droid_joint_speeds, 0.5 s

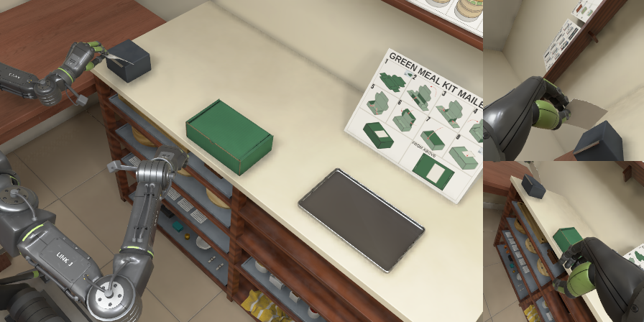R joints 69 88 -62 127 90 -47 6, 414 -270 1010, 16 13 -98, 80 56 21, 29, tips 15 25 125, 21 69 126, 4 69 125, -12 70 122, -27 72 109. L joints 61 50 -78 121 -31 -81 85, 573 217 1037, 85 24 -46, -47 -1 -88, 0, tips 15 -42 123, 23 -54 124, 6 -51 125, -10 -43 56, -22 -42 51. Torso joints 389. Base. Camera -108 -977 2084, 49 42 -76, 69 -72 5

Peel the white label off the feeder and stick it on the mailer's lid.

[0.00, -0.01, 0.00, 0.00, -0.01, -0.01, 0.01, 0.69, 0.000, 0.000, 0.000, 0.000, 0.000, 0.000, 0.000, 0.000, 0.000, 0.000, 0.000, 0.000, 0.000, 0.000, 0.000, 0.00, 0.01, 0.00, 0.00, 0.00, 0.01, 0.01, 1.00, 0.000, 0.000, 0.000, 0.000, 0.000, 0.000, 0.000, 0.000, 0.000, 0.000, 0.000, 0.000, 0.000, 0.000, 0.000, 0.000, 0.130, -0.239, 0.008]
